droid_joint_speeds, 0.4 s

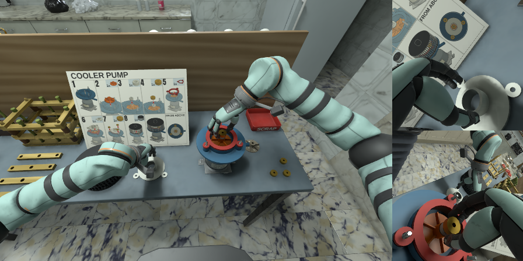R joints 64 48 -39 100 -110 100 104, 462 -100 176, 0 0 -100, -22 97 0, 23, tips 8 22 104, 22 57 105, 6 59 105. L joints 38 49 -44 127 57 -100 88, 443 150 46, 0 0 -100, -99 17 0, 51, tips 13 -8 105, 20 -71 105, 5 -71 105. Torso joints 231. Base. Head -2 41. Camera 150 -4 552, 65 -3 -76, -4 -100 1

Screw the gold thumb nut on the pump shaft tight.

[0.70, -0.17, -0.84, -0.70, 0.31, 0.84, -2.22, 0.59, 0.007, -0.003, 0.000, 0.000, 0.007, 0.000, 0.000, 0.000, 0.000, 0.00, 0.00, 0.00, 0.00, 0.00, 0.00, 0.00, 0.37, 0.000, 0.000, 0.000, 0.000, 0.000, 0.000, 0.000, 0.000, 0.000, 0.000, 0.000, 0.000, 0.000, 0.00, 0.00]
